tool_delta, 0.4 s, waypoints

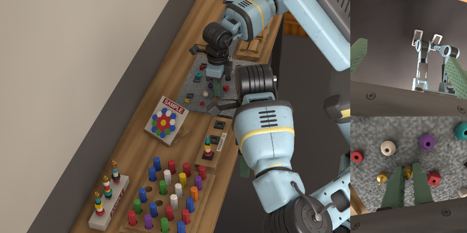R 79 1193 1484, 0 100 0, 31 0 95, 13. L 124 947 944, 0 100 0, 30 0 95, 110. Base. Camera 2040, -3 66 75, 100 5 0

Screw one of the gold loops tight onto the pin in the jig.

R494462444500499507487 L500500500 B500500500
